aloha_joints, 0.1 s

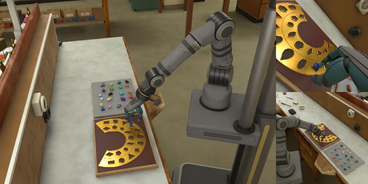R joints -83 13 -48 123 6 17 11, 396 247 39, -8 -3 -100, 92 38 -9, 13, tips 13 21 104, 13 55 105, 5 37 62. Torso joints 532. Base. Camera 155 1106 808, 20 -79 -57, -97 -23 -3
[-1.448, 0.232, -0.841, 2.146, 0.096, 0.297, 0.199, 0.16, 0.013, 0.021, 0.104, 0.013, 0.055, 0.105, 0.005, 0.037, 0.062, 0.532, 0.000, 0.000, 0.000]

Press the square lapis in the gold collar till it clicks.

[-1.592, 0.180, -0.969, 2.177, -0.042, 0.295, 0.323, 0.22, 0.013, 0.021, 0.104, 0.012, 0.066, 0.107, 0.005, 0.036, 0.062, 0.531, 0.000, 0.000, 0.000]
